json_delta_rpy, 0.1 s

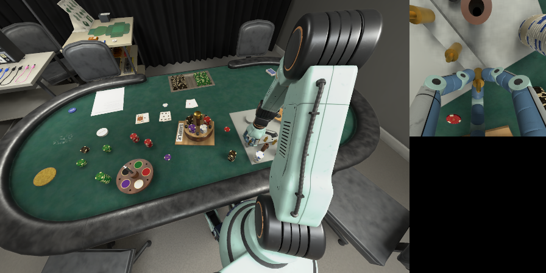R 303 -242 809, 0 0 -100, -17 99 0, 12, tips 0 -13 147, 13 7 147, -12 7 148. Base. Camera 39 179 1477, 51 -25 -83, -44 -90 0

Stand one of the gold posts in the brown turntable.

{"arm": {"grip": 0.00, "thumb": {"thumb_x": 0.0, "thumb_y": 3.2, "thumb_z": -2.1}, "index": {"index_x": -4.4, "index_y": -2.3, "index_z": -3.1}, "middle": {"middle_x": 3.3, "middle_y": -2.3, "middle_z": -4.1}}}
